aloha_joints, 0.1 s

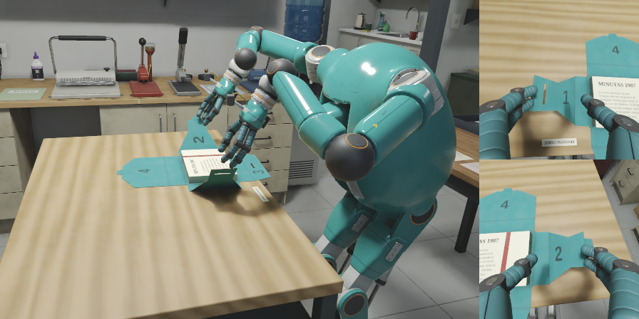R joints 89 91 -64 140 -118 75 -8, 470 -264 945, 56 -4 -83, -7 -100 0, 69, tips 0 -42 146, 12 41 147, -12 46 146. L joints 81 52 -41 128 -126 106 -17, 503 122 965, 55 -4 -84, -6 -100 0, 69, tips 0 42 145, 12 -41 147, -12 -47 147. Torso joints 423. Base. Camera 778 1070 1335, -29 -89 -36, -95 30 4
[1.413, 0.909, -0.717, 2.232, -2.196, 1.842, -0.292, 0.55, 0.000, 0.042, 0.145, 0.012, -0.041, 0.147, -0.012, -0.047, 0.147, 1.548, 1.595, -1.116, 2.442, -2.066, 1.312, -0.148, 0.54, 0.000, -0.042, 0.146, 0.012, 0.041, 0.147, -0.012, 0.046, 0.146, 0.423, 0.000, 0.000, 0.000]

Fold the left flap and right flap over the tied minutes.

[1.564, 0.855, -0.836, 2.192, -2.163, 1.893, -0.231, 0.42, 0.000, 0.042, 0.145, 0.012, -0.041, 0.147, -0.012, -0.030, 0.146, 1.627, 1.469, -1.119, 2.437, -2.049, 1.489, -0.113, 0.42, 0.000, -0.043, 0.146, 0.012, 0.041, 0.147, -0.012, 0.029, 0.145, 0.421, 0.000, 0.000, 0.000]
